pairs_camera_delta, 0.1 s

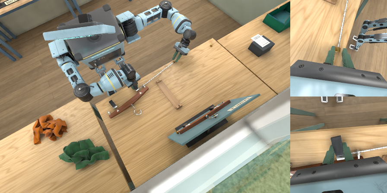R -79 -76 1223, 12 43 90, 77 -61 19, 26. L 235 -291 1274, -40 72 58, -63 -67 40, 23. Base. Camera 1074, -12 -43 -90

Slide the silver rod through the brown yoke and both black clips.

R: position x=+1 y=-1 z=+1 grip=-25 | L: position x=+0 y=+2 z=+1 grip=-1
